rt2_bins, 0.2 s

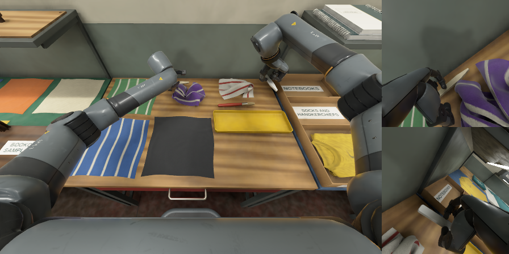R 682 -361 875, 1 0 -100, 10 -99 0, 7, tips 17 29 107, 25 60 109, 6 45 65, -13 42 58. L 741 103 803, 4 0 -100, -100 -3 -4, 19, tips 18 -22 107, 26 -71 109, 6 -44 75, -13 -40 66. Base. Head 0 55. Camera 122 0 1302, 57 0 -82, 0 -100 0

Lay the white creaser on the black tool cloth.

0 113 145 133 127 129 153 255 128 128 128 128 128 128 128 128 128 128 128 128 131 127 130 128 127 130 203 128 128 128 128 128 128 128 128 128 128 128 128 128 128 128 128 128
